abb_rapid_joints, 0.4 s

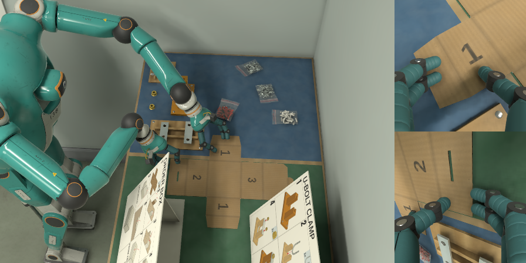R joints 64 40 -57 102 -142 83 68, 546 -103 25, 50 2 -87, -87 0 -50, 27, tips 0 -22 146, 12 21 147, -12 22 147. L joints 91 25 -93 54 -111 33 -57, 706 0 21, 59 -27 -76, -52 -85 -10, 49, tips 0 33 145, 12 -33 147, -12 -33 146. Torso joints 471. Base. Camera 733 -1190 1557, -6 63 -78, 100 8 0
T_ROB_R: MoveAbsJ [63.8,40.3,-57.1,102.5,-142.4,82.7,68.4], vmax, fine, tool0;
T_ROB_R: g_MoveTo 26.5;
T_ROB_R: Set_thumb [0.0,-21.8,145.7];
T_ROB_R: Set_index [11.5,21.4,146.7];
T_ROB_R: Set_middle [-11.5,22.2,146.5];
T_ROB_L: MoveAbsJ [91.3,24.5,-93.5,53.8,-111.4,32.7,-57.1], vmax, fine, tool0;
T_ROB_L: g_MoveTo 49.2;
T_ROB_L: Set_thumb [0.0,33.2,145.2];
T_ROB_L: Set_index [11.5,-33.3,146.9];
T_ROB_L: Set_middle [-11.5,-33.0,145.8];
Set_torso [470.6];
Set_base [0.0,0.0,0.0];

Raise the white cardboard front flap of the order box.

T_ROB_R: MoveAbsJ [64.1,40.2,-57.0,101.5,-142.5,82.1,67.9], vmax, fine, tool0;
T_ROB_R: g_MoveTo 27.4;
T_ROB_R: Set_thumb [0.0,-21.7,145.8];
T_ROB_R: Set_index [11.5,24.3,147.8];
T_ROB_R: Set_middle [-11.5,22.0,147.8];
T_ROB_L: MoveAbsJ [91.0,23.5,-93.7,52.2,-111.2,32.9,-57.8], vmax, fine, tool0;
T_ROB_L: g_MoveTo 52.9;
T_ROB_L: Set_thumb [0.0,38.5,147.3];
T_ROB_L: Set_index [11.5,-33.1,147.0];
T_ROB_L: Set_middle [-11.5,-30.7,147.0];
Set_torso [469.6];
